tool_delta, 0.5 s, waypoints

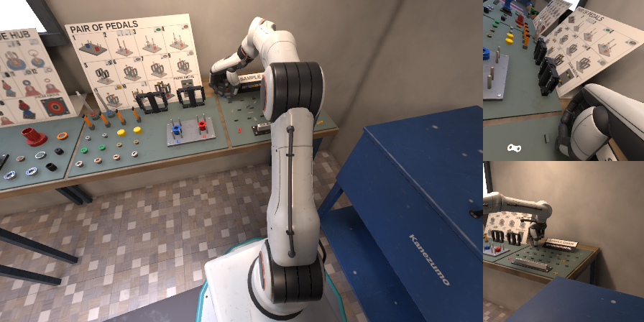R -81 510 765, -6 100 -3, -89 -4 45, 0, tips 25 54 155, 27 77 157, 9 61 100, -14 57 90, -29 55 81. Base. Camera 510, -1 78 62, 100 1 0

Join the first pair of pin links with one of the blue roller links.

R500500494t501505498i500496498m500500500r500500500l501500500 B500500500
